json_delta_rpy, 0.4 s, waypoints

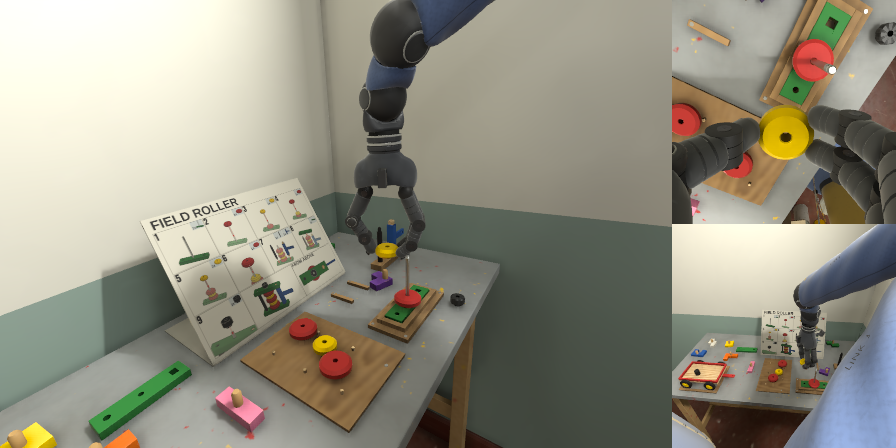R 652 75 182, 0 0 -100, -45 -89 0, 36, tips 0 -30 176, 15 28 178, -15 29 178. Base. Camera 124 276 423, 93 -19 -32, -22 -97 -7

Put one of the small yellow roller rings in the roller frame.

{"arm": {"position": {"x": 12.7, "y": -27.7, "z": 1.2}, "rotation": {"roll": -0.1, "pitch": -0.2, "yaw": 35.8}, "grip": 0.14, "thumb": {"thumb_x": 0.0, "thumb_y": 20.1, "thumb_z": -6.8}, "index": {"index_x": 0.0, "index_y": -15.4, "index_z": -4.6}, "middle": {"middle_x": 0.0, "middle_y": -15.8, "middle_z": -4.9}}}
